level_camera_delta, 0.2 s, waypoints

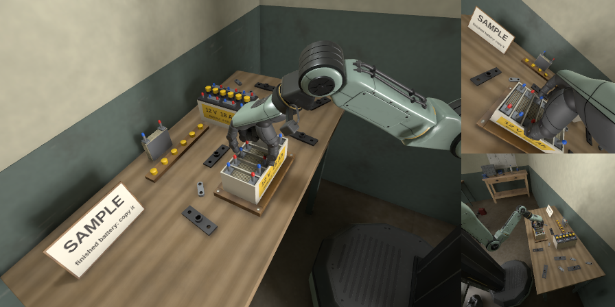R 14 436 440, 0 100 0, -85 0 52, 51, tips 20 9 149, 20 104 150, 8 54 76, -14 52 68. Base. Camera 539, -6 70 71, 100 9 0

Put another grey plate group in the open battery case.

R500495500500500500508t500494500i500506500m500498509r500498506 B500500500
